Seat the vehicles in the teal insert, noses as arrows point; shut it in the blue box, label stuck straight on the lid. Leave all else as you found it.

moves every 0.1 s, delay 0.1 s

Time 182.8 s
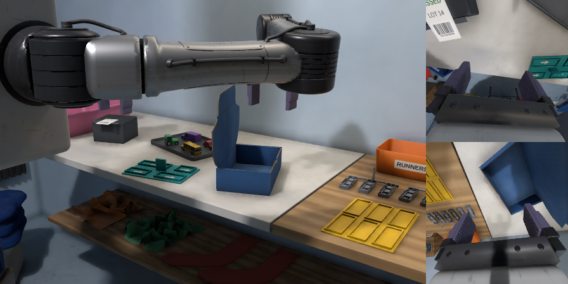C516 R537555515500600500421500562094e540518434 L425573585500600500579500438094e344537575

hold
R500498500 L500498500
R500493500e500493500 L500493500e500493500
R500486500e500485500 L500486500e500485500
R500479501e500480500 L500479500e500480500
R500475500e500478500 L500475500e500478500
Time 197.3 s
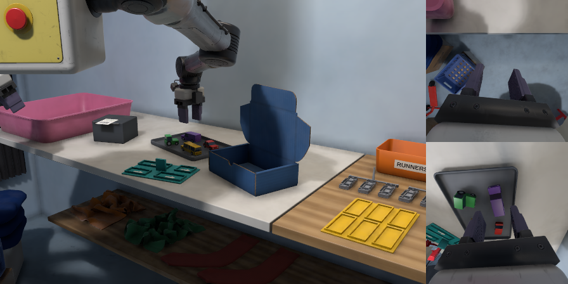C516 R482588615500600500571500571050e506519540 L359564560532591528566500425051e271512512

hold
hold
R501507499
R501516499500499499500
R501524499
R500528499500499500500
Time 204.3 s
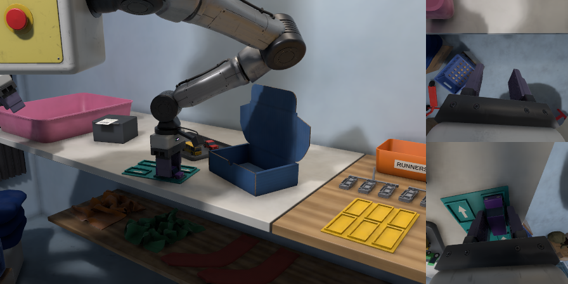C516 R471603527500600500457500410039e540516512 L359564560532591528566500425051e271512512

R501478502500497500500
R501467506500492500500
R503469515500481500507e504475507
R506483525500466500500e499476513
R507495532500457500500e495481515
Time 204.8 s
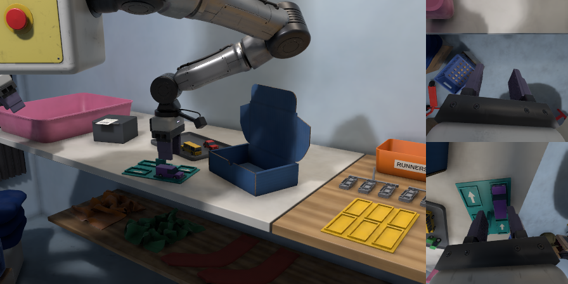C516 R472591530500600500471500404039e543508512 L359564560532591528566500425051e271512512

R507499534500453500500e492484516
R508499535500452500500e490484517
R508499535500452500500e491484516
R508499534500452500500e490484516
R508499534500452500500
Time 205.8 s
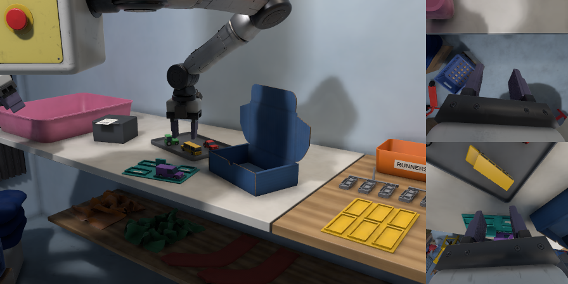C516 R480589567500600500599500489046e533493528 L359564560532591528566500425051e271512512

R507500528500460500500e492502507
R505500522501468500500
R503500515501479500500
R502500508500488500500
hold
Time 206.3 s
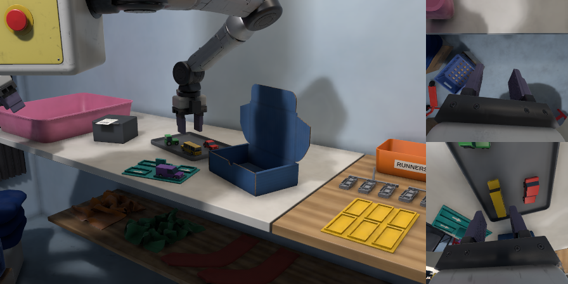C516 R483589581500600500585500552046e529495532 L359564560532591528566500425051e271512512

hold
hold
hold
hold
R500507500
R500515500
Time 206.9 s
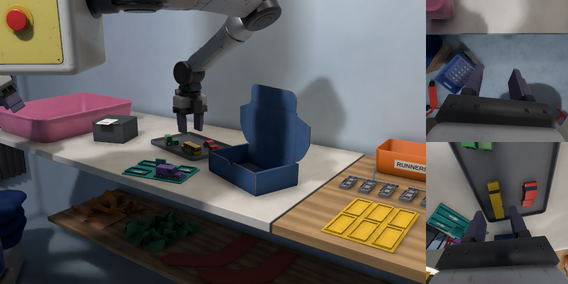C516 R483589582500600500583500556046e528495532 L359564560532591528566500425051e271512512

R499523499
R499527499
R500525499
R500518500
R500509501
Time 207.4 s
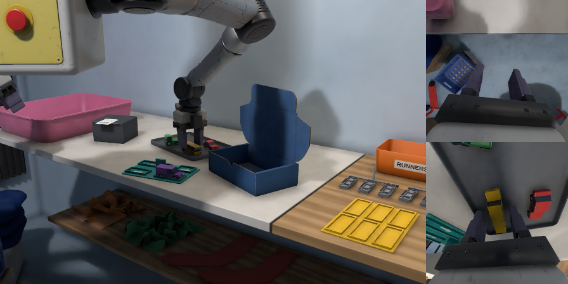C516 R483601581500600500583500556046e525503534 L359564560532591528566500425051e271512512

R500503500
hold
R500500500501500500469
hold
hold
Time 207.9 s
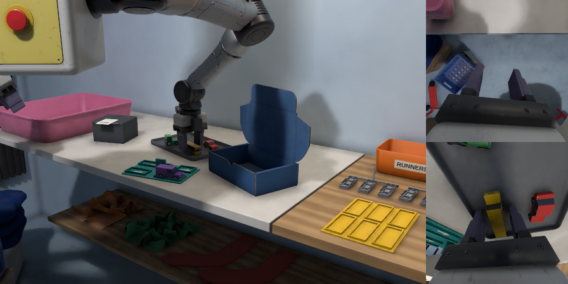C516 R483603581500600501583500556046e525504534 L359564560532591528566500425051e271512512

hold
hold
hold
hold
hold
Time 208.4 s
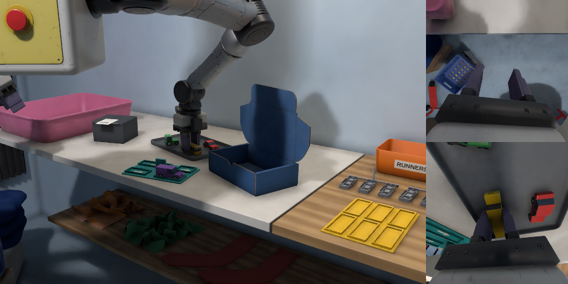C516 R483603581500600501583500556023e525504534 L359564560532591528566500425051e271512512

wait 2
R500492500500500500490e501492501
R500482500500499500500
R499470499500494500500
R498466497499488500500e509476497
R496476496499486500500e497469507
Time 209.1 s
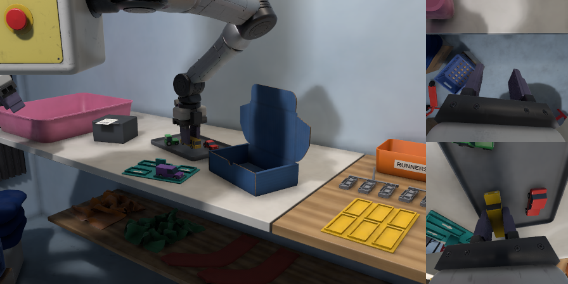C516 R483593581500600501579500561023e528496533 L359564560532591528566500425051e271512512

R498491498500491500500e488469513
Re489480510
hold
hold
hold
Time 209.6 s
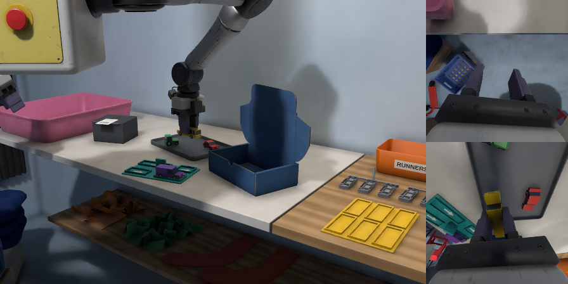C516 R482589580500600501572500569023e524487537 L359564560532591528566500425051e271512512

hold
R498500498500505499500e503506497
R497500495500511499500e507511494
R494501491500522500500e510515491
R490500488500532500500e509512492
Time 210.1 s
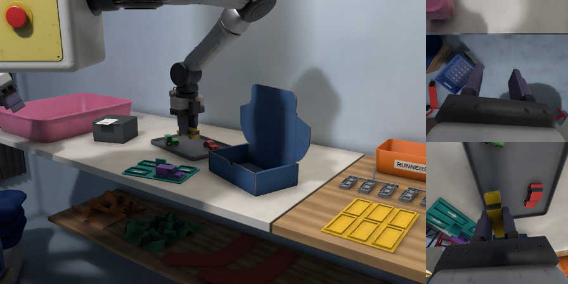C516 R481589579501600500580499560023e525489535 L359564560532591528566500425051e272511512

R488499486500540500500e509513491
R486500485500545500500e507514492
R486500483500548500500
R486500483500548500500
R486500483500548500500
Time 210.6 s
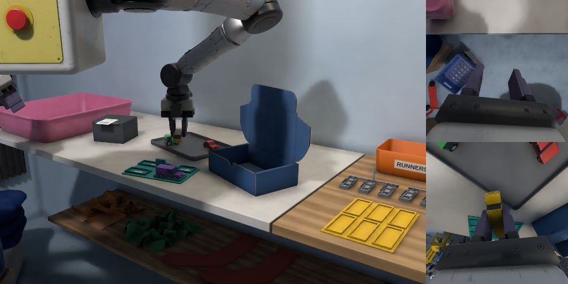C516 R474589571501600500599499484023e529497531 L359564560532591528566500425051e271512512

R486500483500548500500
R486500483500548500500e500508498
R486500483500548500500e500508498
R486500483500548500500e500509498
R486500483500548500500
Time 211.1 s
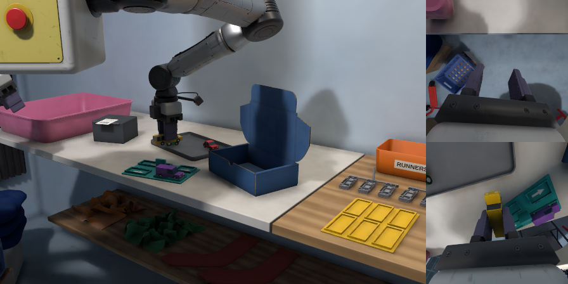C516 R467589561501600500548499413023e530501530 L359564560532591528566500425051e271512512

R486500483500548500500
R486501483500547500500
R487507485500542500500
R490514489500533500500
R495518493500519500500e495513499
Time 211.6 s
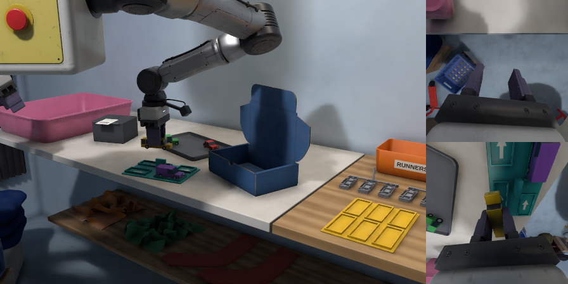C516 R460591553501600499468500405023e529510528 L359564560532591528566500425051e271512512

R498517498
R500511500
R500504500
hold
hold
hold
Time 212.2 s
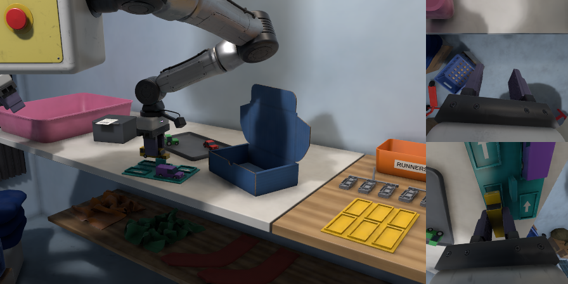C516 R459597552501600499458500409023e527514528 L359564560532591528566500425051e271512512

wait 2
R500505500501501500500
R499509500501501501500
R499511500
R499509500
R500508500
